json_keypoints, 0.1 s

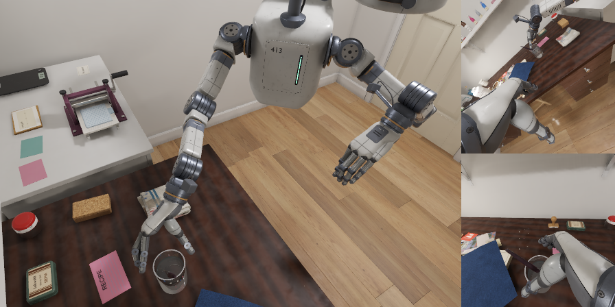R 727 -171 140, 52 38 -76, 59 -81 0, 96, tips 15 -12 123, 21 106 124, 4 106 125, -12 107 122, -28 104 102. L 398 240 236, 0 1 -100, -69 72 1, 96, tips 15 12 123, 21 -106 124, 4 -106 125, -13 -107 122, -28 -104 102. Camera 1009 53 826, -69 -17 -71, -25 97 1
{"right": {"points": [664.7, -217.6, 231.7, 693.0, -124.7, 140.4, 761.6, -218.2, 140.2], "thumb": [15.1, -12.3, 123.0], "index": [20.9, 105.6, 124.3], "middle": [3.9, 106.5, 125.1], "ring": [-12.3, 106.5, 121.7], "little": [-27.9, 104.4, 102.1]}, "left": {"points": [398.2, 238.7, 355.7, 357.6, 281.4, 236.1, 438.1, 197.9, 235.3], "thumb": [15.0, 12.0, 123.1], "index": [21.1, -105.7, 124.2], "middle": [4.0, -106.2, 125.3], "ring": [-12.5, -106.9, 121.5], "little": [-28.1, -104.4, 102.2]}}

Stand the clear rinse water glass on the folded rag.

{"right": {"points": [664.5, -217.8, 226.1, 693.0, -125.0, 134.8, 761.4, -218.6, 134.7], "thumb": [15.1, -12.3, 123.2], "index": [20.8, 105.3, 123.9], "middle": [3.9, 106.7, 125.1], "ring": [-11.9, 105.9, 122.3], "little": [-27.6, 104.0, 101.9]}, "left": {"points": [398.2, 238.8, 355.6, 357.6, 281.4, 236.1, 438.1, 197.9, 235.2]}}
